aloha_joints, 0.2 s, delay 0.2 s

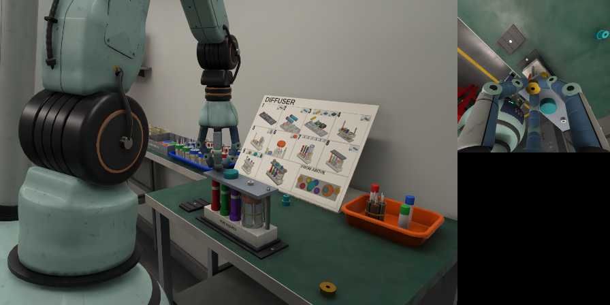R joints -24 2 130 -6 39 99, 295 135 141, 0 0 -100, 32 -95 0, 20, tips 0 -19 146, 15 8 146, -15 10 146. Torso joints 232. Base. Camera -169 -441 360, 63 73 -25, 76 -65 0
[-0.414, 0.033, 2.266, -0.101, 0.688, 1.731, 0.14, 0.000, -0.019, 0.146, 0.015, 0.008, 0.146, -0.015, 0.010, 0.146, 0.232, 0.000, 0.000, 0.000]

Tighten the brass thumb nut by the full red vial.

[-0.416, 0.032, 2.270, -0.104, 0.684, 2.640, 0.04, 0.000, -0.009, 0.141, 0.003, 0.003, 0.140, -0.004, 0.000, 0.140, 0.232, 0.000, 0.000, 0.000]
